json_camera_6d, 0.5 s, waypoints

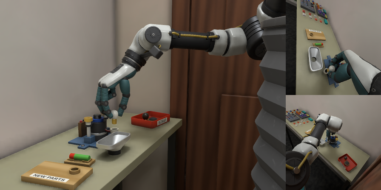R -80 48 808, -1 98 18, -91 7 -40, 15, tips 15 31 124, 24 61 125, 6 61 125, -10 43 56, -22 42 51. Base. Camera 284, 0 -98 -18
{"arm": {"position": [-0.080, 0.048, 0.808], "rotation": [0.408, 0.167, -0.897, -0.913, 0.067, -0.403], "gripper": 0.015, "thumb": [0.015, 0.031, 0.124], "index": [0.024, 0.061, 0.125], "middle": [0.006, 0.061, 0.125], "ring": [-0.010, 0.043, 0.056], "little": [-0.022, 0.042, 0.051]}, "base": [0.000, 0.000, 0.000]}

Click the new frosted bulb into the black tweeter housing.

{"arm": {"position": [-0.080, 0.053, 0.810], "rotation": [0.408, 0.171, -0.897, -0.913, 0.068, -0.403], "gripper": 0.000, "thumb": [0.017, 0.047, 0.119], "index": [0.022, 0.052, 0.123], "middle": [0.006, 0.052, 0.122], "ring": [-0.010, 0.043, 0.056], "little": [-0.021, 0.041, 0.051]}, "base": [0.000, 0.000, -0.001]}
